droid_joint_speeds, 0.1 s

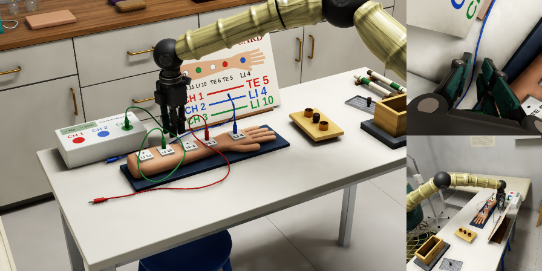R joints 130 36 14 66 -37 -67 -48, 869 -578 48, 0 0 -100, -69 72 0, 21. Torso joints 445. Camera 611 881 885, 10 -86 -51, -99 -10 -3

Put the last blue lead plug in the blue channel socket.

[-0.09, 0.06, 0.08, 0.04, -0.10, 0.08, -0.08, 0.82, 0.004]
